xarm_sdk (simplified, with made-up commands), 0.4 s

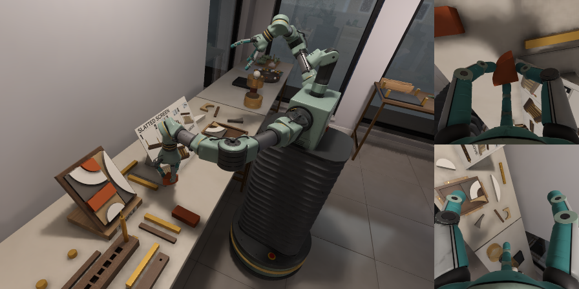R 457 -63 483, 60 23 -76, 69 -62 36, 142, tips 0 -82 147, 71 41 147, -71 41 147. L 417 563 95, 0 1 -100, 87 49 0, 39, tips 0 26 147, 25 -15 146, -24 -14 146. Base. Camera -120 1146 827, 40 -72 -57, -83 -54 11
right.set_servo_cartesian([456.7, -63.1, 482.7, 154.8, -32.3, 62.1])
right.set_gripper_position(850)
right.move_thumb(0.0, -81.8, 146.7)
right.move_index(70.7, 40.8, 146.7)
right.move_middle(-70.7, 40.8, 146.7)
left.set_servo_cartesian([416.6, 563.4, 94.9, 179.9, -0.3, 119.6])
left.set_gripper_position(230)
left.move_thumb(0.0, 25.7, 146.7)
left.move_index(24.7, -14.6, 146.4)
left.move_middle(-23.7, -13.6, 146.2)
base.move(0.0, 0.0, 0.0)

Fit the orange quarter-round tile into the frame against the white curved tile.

right.set_servo_cartesian([456.8, -63.1, 482.4, 154.8, -32.3, 62.2])
right.move_middle(-70.7, 40.8, 146.8)
left.set_servo_cartesian([436.2, 444.8, 95.0, 179.9, 0.1, 118.9])
left.set_gripper_position(141)
left.move_thumb(0.0, 20.2, 144.4)
left.move_index(17.8, -9.7, 144.2)
left.move_middle(-17.3, -10.0, 143.8)
base.move(0.1, 0.0, 0.0)
